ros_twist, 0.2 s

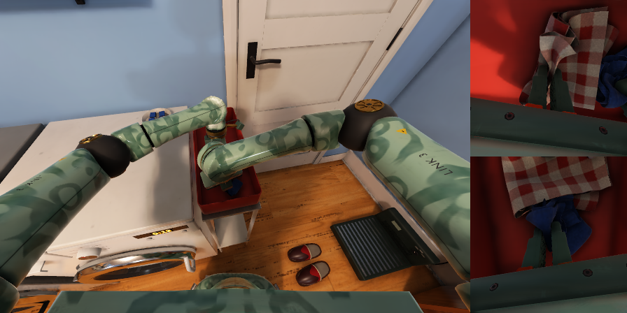R 440 39 817, 30 1 -95, 38 -92 11, 10. L 544 57 806, -13 -4 -99, -97 -19 13, 6. Base. Head 0 52. Camera 171 0 1297, 62 0 -78, 0 -100 0

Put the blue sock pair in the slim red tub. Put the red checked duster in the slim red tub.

right_twist: {linear: {x: -0.001, y: 0.003, z: -0.005}, angular: {x: 0.06, y: 0.03, z: 0.03}}
right_gripper: {position: 0.005}
left_twist: {linear: {x: -0.002, y: 0.005, z: -0.008}, angular: {x: 0.00, y: 0.00, z: 0.00}}
left_gripper: {position: 0.007}
cmd_vel: {linear: {x: 0.000, y: 0.000}, angular: {z: 0.00}}
head: {pan: 0.00, tilt: 0.00}
